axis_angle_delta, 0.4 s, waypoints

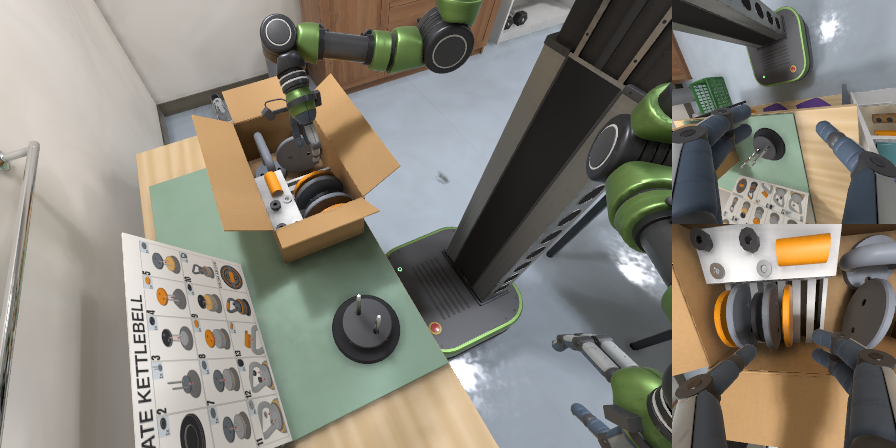R 427 -244 223, 1 13 -99, 4 -99 -13, 60, tips 0 -39 146, 12 38 146, -12 38 147. L 264 390 264, -15 -40 -90, 30 85 -43, 70, tips 0 44 145, 12 -43 147, -12 -43 147. Base. Camera 575 333 776, -18 -52 -83, -92 40 -5

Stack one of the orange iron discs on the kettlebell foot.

right position: 0.0 -1.6 -5.4; rotation: 0.98 0.07 -0.17 12.8; gripper: 5.9; thumb: 0.0 0.0 0.0; index: 0.0 0.0 0.1; middle: 0.0 0.0 0.0
left position: 0.0 0.0 0.0; gripper: 7.0; thumb: 0.0 0.0 0.0; index: 0.0 0.0 0.0; middle: 0.0 0.0 0.0
base: 0.0 0.0 0.0
